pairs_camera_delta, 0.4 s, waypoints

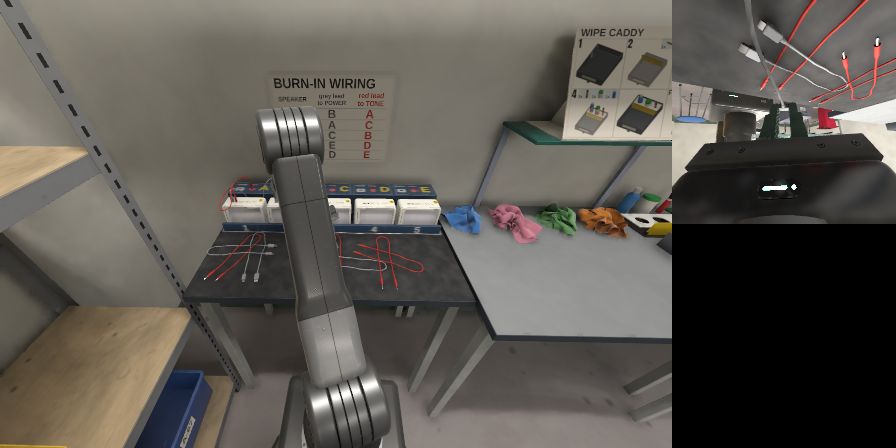R -13 72 785, 40 92 0, 82 -36 45, 14. Base. Head 3 38. Camera 623, 0 -79 -62

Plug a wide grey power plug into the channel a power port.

position x=-92 y=-113 z=+7 rotation rx=+20.2 ry=+1.1 rz=+15.4 grip=-14 | base forward=+0 left=+0 turn_left=+0.0
